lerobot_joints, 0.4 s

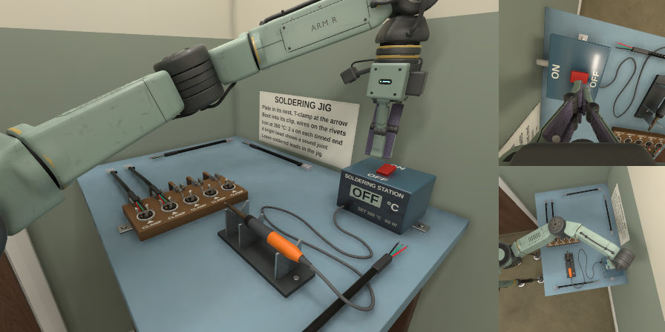R joints -17 107 76 64 -100 -109 32, 805 -171 130, -1 0 -100, -99 -13 1, 0. Torso joints 524. Base. Camera 325 -343 283, 62 68 -38, 74 -68 0
{"j1.pos": -17.1, "j2.pos": 106.5, "j3.pos": 76.4, "j4.pos": 63.9, "j5.pos": -99.8, "j6.pos": -109.3, "j7.pos": 32.1, "grip.pos": 0, "t1.pos": 523.6, "forward.pos": 0.0, "left.pos": 0.0, "turn_left.pos": 0.0}

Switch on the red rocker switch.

{"j1.pos": -11.7, "j2.pos": 105.8, "j3.pos": 78.0, "j4.pos": 56.4, "j5.pos": -97.3, "j6.pos": -108.6, "j7.pos": 46.2, "grip.pos": 1, "t1.pos": 523.5, "forward.pos": 0.1, "left.pos": 0.2, "turn_left.pos": 0.0}
